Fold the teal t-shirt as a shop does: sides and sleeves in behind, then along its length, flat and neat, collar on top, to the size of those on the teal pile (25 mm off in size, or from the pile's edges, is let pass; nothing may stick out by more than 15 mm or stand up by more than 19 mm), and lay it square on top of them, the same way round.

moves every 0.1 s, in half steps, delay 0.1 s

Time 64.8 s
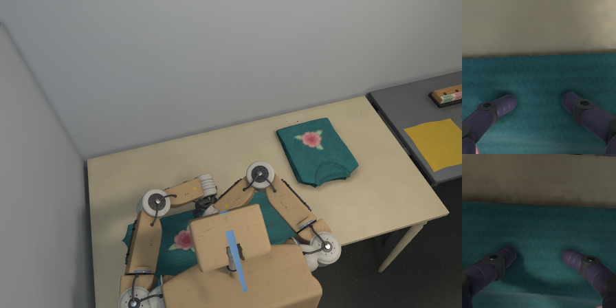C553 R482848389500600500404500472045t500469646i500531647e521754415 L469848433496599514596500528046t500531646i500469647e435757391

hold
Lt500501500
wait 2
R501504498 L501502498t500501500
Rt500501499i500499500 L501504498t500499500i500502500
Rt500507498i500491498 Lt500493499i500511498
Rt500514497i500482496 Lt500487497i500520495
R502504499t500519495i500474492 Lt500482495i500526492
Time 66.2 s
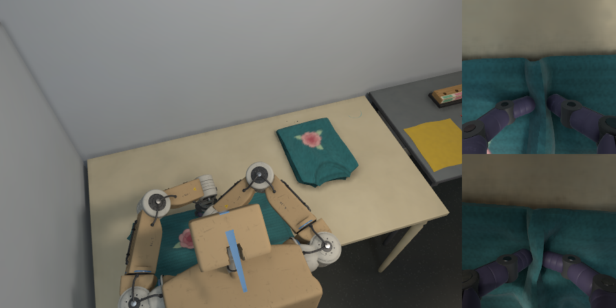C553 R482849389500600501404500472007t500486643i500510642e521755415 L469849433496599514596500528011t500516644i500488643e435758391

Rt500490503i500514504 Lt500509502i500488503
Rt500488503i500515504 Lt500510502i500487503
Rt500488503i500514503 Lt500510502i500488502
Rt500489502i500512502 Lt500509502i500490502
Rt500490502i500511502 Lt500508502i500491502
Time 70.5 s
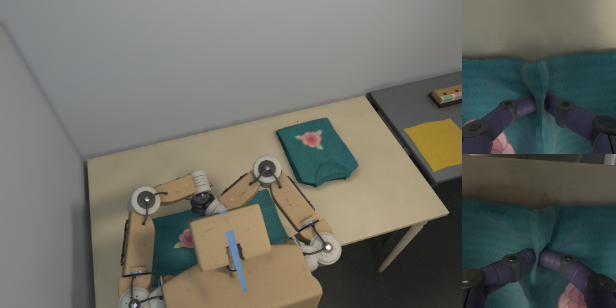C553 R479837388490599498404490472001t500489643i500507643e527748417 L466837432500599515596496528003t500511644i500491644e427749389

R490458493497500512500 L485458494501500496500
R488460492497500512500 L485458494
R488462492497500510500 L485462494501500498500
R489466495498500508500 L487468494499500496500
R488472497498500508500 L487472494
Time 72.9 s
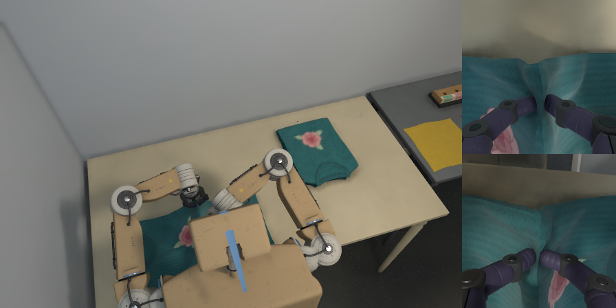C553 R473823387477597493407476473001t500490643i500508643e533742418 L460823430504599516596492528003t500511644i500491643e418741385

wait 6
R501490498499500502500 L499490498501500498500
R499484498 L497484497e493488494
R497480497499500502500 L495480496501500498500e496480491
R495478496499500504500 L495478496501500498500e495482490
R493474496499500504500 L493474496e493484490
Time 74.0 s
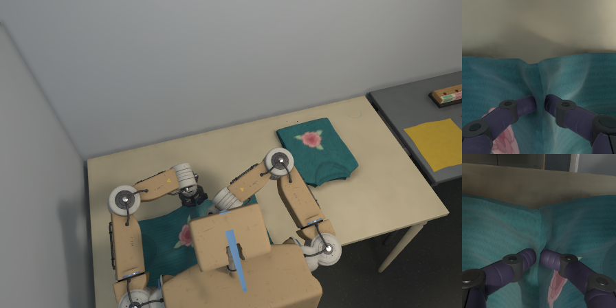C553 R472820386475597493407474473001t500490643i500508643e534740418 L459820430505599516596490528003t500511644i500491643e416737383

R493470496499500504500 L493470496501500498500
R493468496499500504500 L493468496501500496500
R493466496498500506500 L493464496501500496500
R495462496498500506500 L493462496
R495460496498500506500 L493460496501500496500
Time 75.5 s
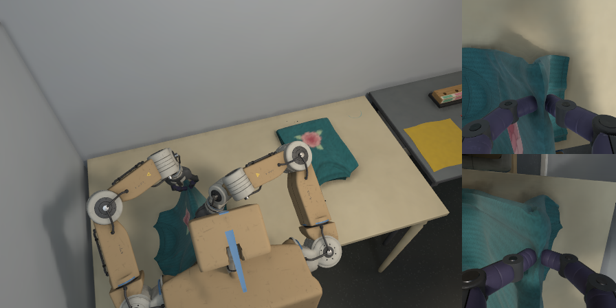C553 R468787386461591489412460474001t500490643i500508644e546726415 L455787429518596520593477527003t500511644i500492643e410721370

R504448499499500504500 L504446499502500492500
R504448499499500504500 L504448499502500492500
R506450502499500504500e519476485 L504452499502500492500
R506450502 L504450499502500492500
R506452500499500502500 L504452499502500492500e516478482
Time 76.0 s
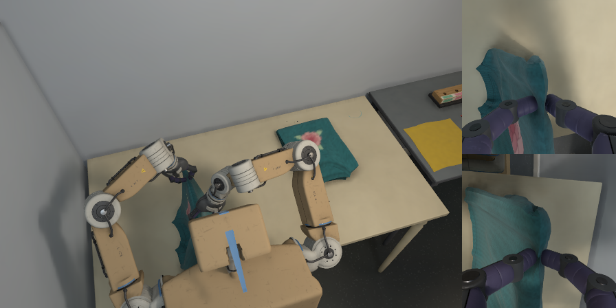C553 R469773387458590488414456475001t500490643i500508644e550720411 L456773430526594522591469527003t500511644i500492643e412716366

R506456500e517478484 L506456500502500494500
R508458500499500502500e521474479 L508458500502500494500
R510458501499500502500e520478481 L508458500502500494500
R510462501499500502500 L508462500502500494500
R510464503 L510464501504500495500
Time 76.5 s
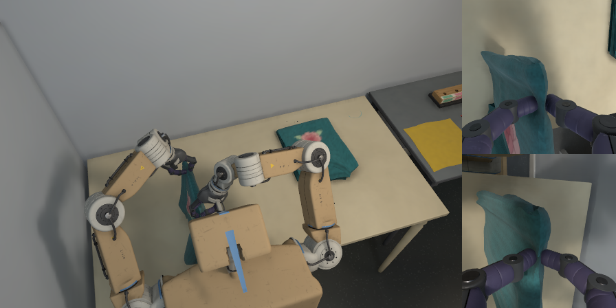C553 R471762387457589487415455475001t500490643i500508644e555714406 L458762431531592523589464526003t500511644i500492643e416712362

R508468500499500502500 L508468500502500494500
R508470500 L508470500502500494500
R508474500 L508472500
R508476500 L506476500501500496500
R506480500 L504482499501500496500
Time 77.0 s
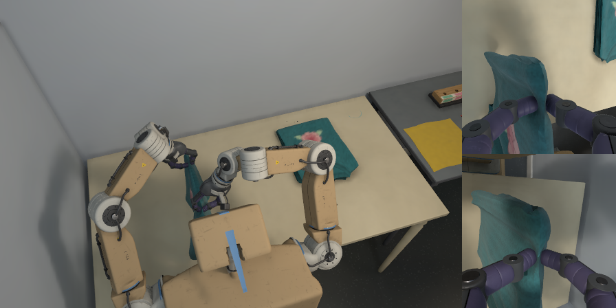C553 R473754388456589487415454475001t500490643i500508644e557711402 L460754432535591525588459525003t500511644i500492643e420710361

R504484499499500502500 L504484499i500532479
hold
hold
L501498496
hold
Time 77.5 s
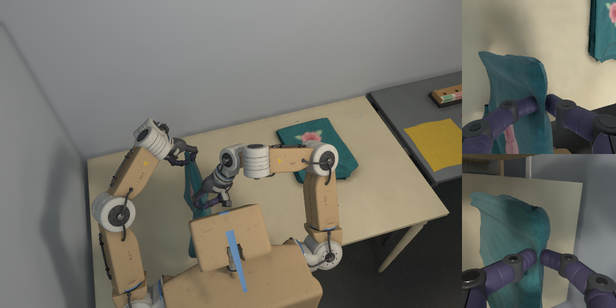C553 R474752388455588486415453475001t500490643i500508644e558710402 L461752432536590525587458525003t500511644i500492643e422710361

hold
hold
hold
hold
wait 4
R504496499502498499500 L499498498501498498500
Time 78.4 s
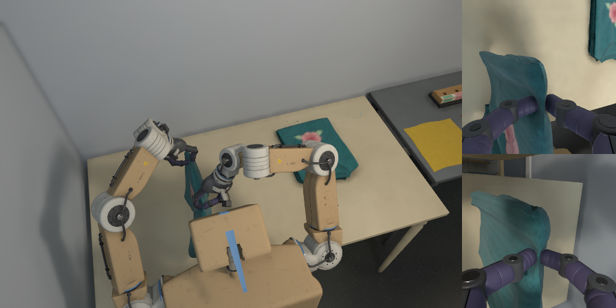C553 R474752388455588486415453475001t500490643i500508644e558710402 L461752432536590525587458525003t500511644i500492643e422710361

R508496500504496499500 L497498497499496498500
R508496502505494497500 L497498497498494499500
R510496503505492497500 L497498497498492499500
R512498501507490496500 L495496494499490498500
R513498504507488496500 L495496494499490498500
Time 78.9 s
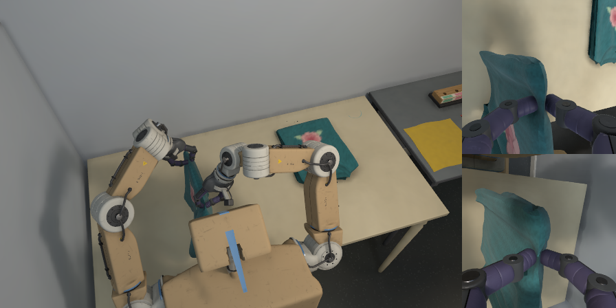C553 R476752389457590487416455469001t500490643i500508644e558709400 L460752432536590526585457530003t500511644i500492643e420710361

R513496504507486496500 L493498496499490498500
R513496506508486494500 L493498496497490497500
R515496506510486495500e505484476 L493498494497488497500
R515496506510486495500e508482471 L493496494497486497500
R517496507510484493500 L493496494497486497500
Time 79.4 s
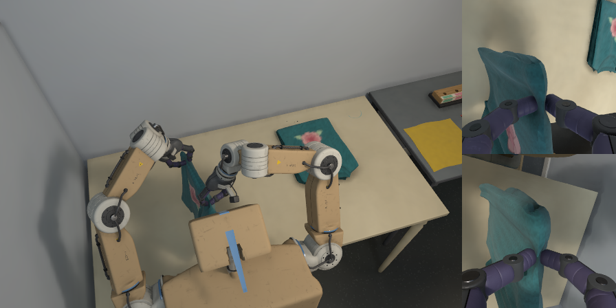C553 R480751392463592490419462455001t500490643i500508644e560705395 L458751431536589527580456540003t500511644i500492643e418710360

R517496507510482493500 L492496493497486497500
R516496509510482493500 L492498491497484495500e481498493
R518496509513482491500 L492498491497484495500
R516496509513480491500 L491496489497484495500
R518496511512480493500 L493494490497482495500e484498491
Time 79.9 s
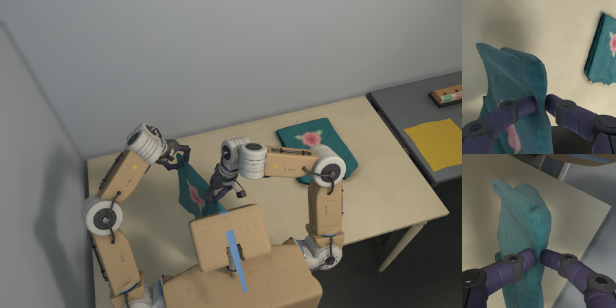C553 R484751395471595494426473438001t500490643i500507644e559702387 L456751430535589530572454552003t500511644i500492643e413710358

R517496513515478492500 L493496490495482494500e482500489
R518496511515478492500 L493496490498482493500
R518496511517478492500 L493496488498480493500
R517496513516478494500 L494496486497480495500
R516496515516478494500 L494494486498480493500
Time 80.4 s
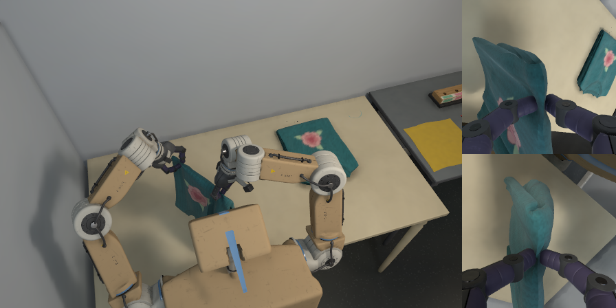C553 R489750399478597501439487422001t500490643i500507644e559699380 L453751428534588534559452565003t500511644i500492643e408710356

R516494515518478495500 L494494484498480493500e479500486
R515494515518476495500 L494496484498480493500e482498484
R515494515518476495500e498498493 L496494484498480493500
R514496517518478495500e499502504 L498494485498480493500
R514496517518478497500e505502504 L496496484500480494500
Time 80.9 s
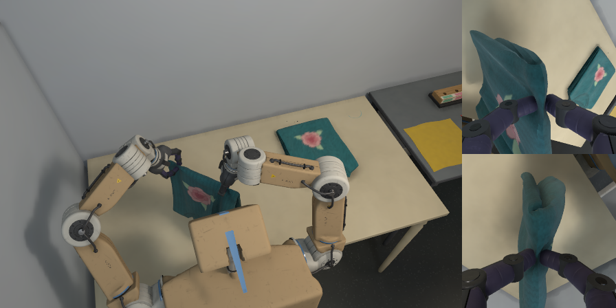C553 R492750404481597513458503409000t500490643i500507644e560698377 L451750424533586539542450576003t500511644i500492643e402710352

R514496517520476497500e512502503 L499496483500480494500
R512494516520476497500e515500504 L499494481500480494500
R511494513519478499500e517500505 L501494482500480494500
R510496515519478499500 L501494482500482492500
R511496518517478499500 L503494482500482492500
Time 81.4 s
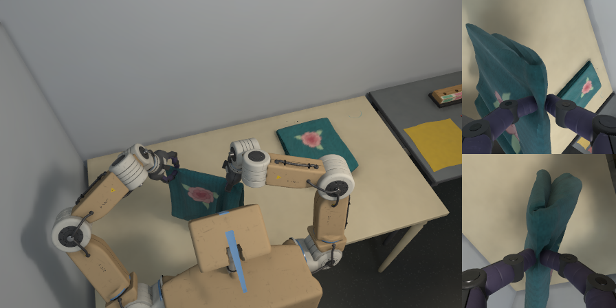C553 R495749409478594525478520404000t500490643i500507644e565698378 L451749420531584545524448582003t500511644i500492643e397711349

R510494515516478501500 L503494482500480494500
R509494513516478503500 L503494482502480494500
R509496513516480503500 L505496483502482494500
R506496514516480503500e526508518 L504494485502484494500
R506494514516482503500e525508522 L504494485502484494500e500494485
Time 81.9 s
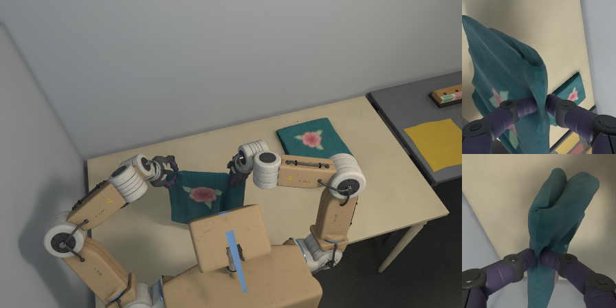C553 R497748414471590534497534406000t500490643i500507644e572699380 L451748416527582551506446584002t500511644i500492643e395711346

R507496512514484502500e522510523 L506494485501484496500e501490482
R505496510513482504500e522512525 L507494483501486496500e503492484
R503496511513484504500e523512521 L506496485501486496500e501494488
R503496511513484504500 L504496487501486496500
R504496509512486503500 L504494487503488497500
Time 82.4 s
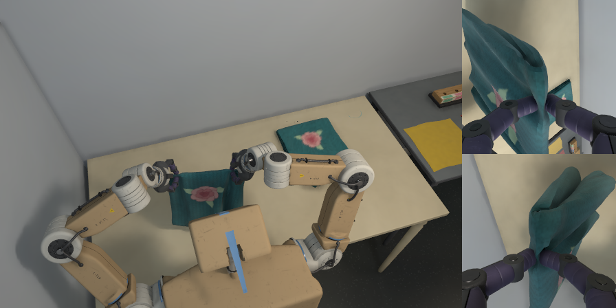C553 R498748418463584540511546412000t500490643i500507644e578702385 L452748413523580556492444583002t500511644i500492643e395709342

R504496507509486505500e519512520 L506496487503488497500
R502496507509488505500 L507496490501490496500
R502496507510490503500e513514520 L507496490501490496500
R503496505508490502500 L505496489501492498500
R501496504506490502500 L503496490502492499500
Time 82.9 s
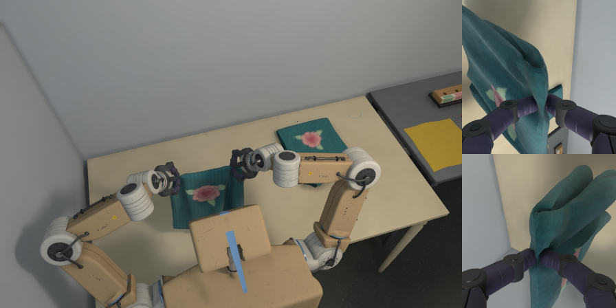C553 R498747421456579542519554418000t500490643i500507644e583705389 L453747411520578560482443580002t500511644i500492643e396708340

R501496504506492502500 L504494493502492499500
R501496502506494502500 L504496493501494498500
hold
hold
hold
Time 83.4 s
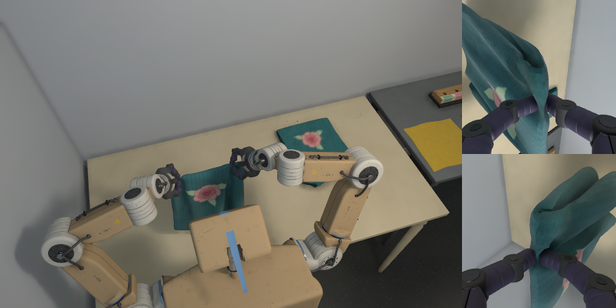C553 R498747422452577542523558422000t500490643i500507644e585706390 L454747410518577561477443579002t500511644i500492643e397708340

hold
hold
hold
hold
hold
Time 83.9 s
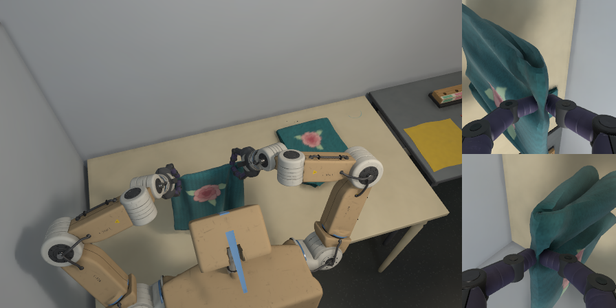C553 R498747422452577542523558421000t500490643i500507644e585706390 L454747410518577561477443579002t500511644i500492643e397708340

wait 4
R499498496 B500499500
B500494500
B501487500
B501479500
B501470501
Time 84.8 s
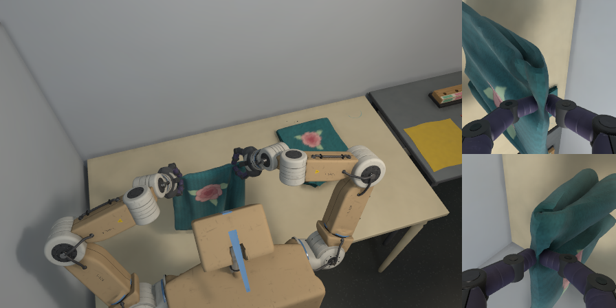C553 R502747424453577543523558422000t500490643i500507644e589706392 L458747411518577561477443579002t500511644i500492643e402708342

B502463501
B502457500
B502450500
B503445501
B503440501
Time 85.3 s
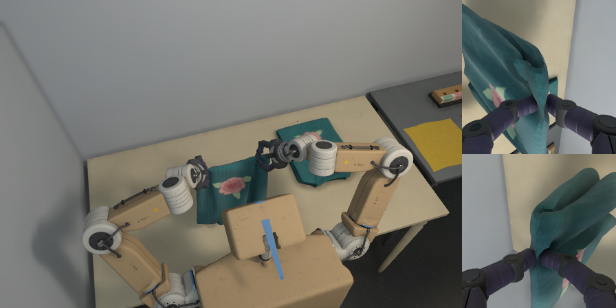C553 R525747432452577542523558422000t500490643i500507644e613706401 L481747419518577561477443579002t500511644i500492643e425708349

B503437501
B503433501
B503430500
B503430500
B503429501
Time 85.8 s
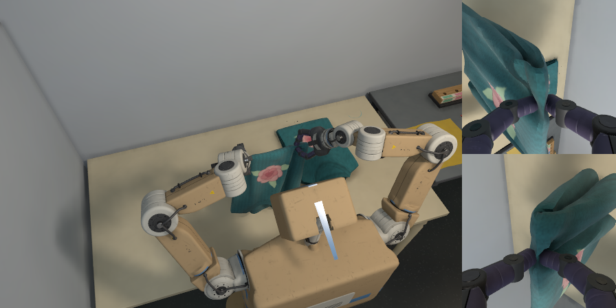C553 R560747444452577542523558422000t500490643i500507644e647706413 L516747431517577561477443579002t500511644i500492643e460708361

B503429501
B503429501
B503432501
B503434501
B503437500
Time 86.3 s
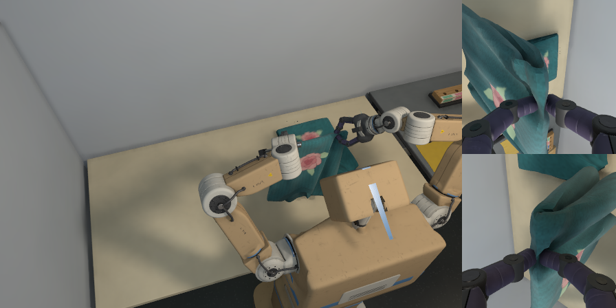C553 R595747457452577542524558422000t500490643i500507644e682706426 L552747444517577561477443579002t500511644i500492643e495708373

B502442500
B502446501
B502454501
B502460500
R497496497500500500500 B502467500
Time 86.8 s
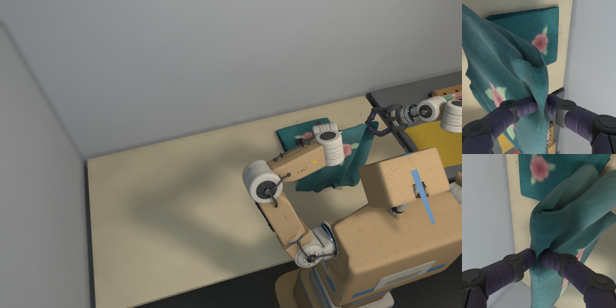C553 R621747466452577542524558422000t500490643i500507644e708706435 L578747453517577561477443579002t500511644i500492643e521708382

B501473500
B501482500
B501489500
hold
hold
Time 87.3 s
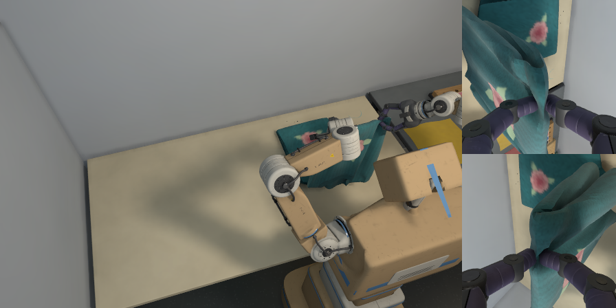C553 R630747469452577542524557422000t500490643i500507644e716706438 L586747456517577561477443579002t500511644i500492643e529708385

hold
hold
hold
hold
hold
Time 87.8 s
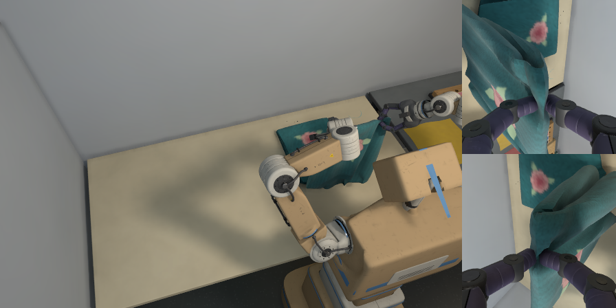C553 R629747469452577542524557422000t500490643i500507644e716706438 L586747456517577561477443579002t500511644i500492643e529708385

hold
hold
hold
hold
hold
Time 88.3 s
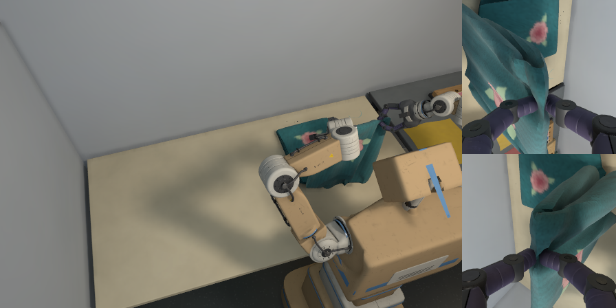C553 R629747469452577542524557422000t500490643i500507644e716706438 L585747456517577561477443579002t500511644i500492643e529708385

hold
hold
hold
hold
hold
hold
